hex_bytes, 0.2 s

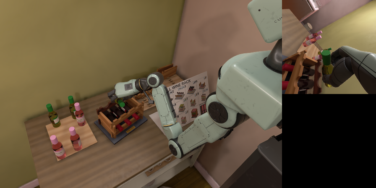R -83 759 734, -32 86 38, -93 -22 -29, 38, tips 20 28 148, 31 85 150, 8 86 150, -13 52 67. Base. Camera 1012, 4 70 72, 100 -6 0

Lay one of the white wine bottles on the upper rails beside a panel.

77670584F7E26F367ECB8800800800800800800800800800800800800800800800
